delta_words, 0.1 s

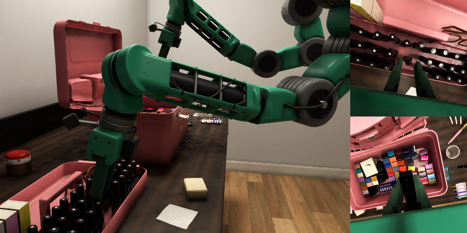R -62 58 1206, -34 94 6, 19 1 98, 24. L -143 268 549, -28 96 5, 18 0 98, 28. Base. Camera 1086, 0 21 98, 100 -1 0

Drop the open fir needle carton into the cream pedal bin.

R right 0 close 2 L right 10 up 48 near 2 tipaway 0
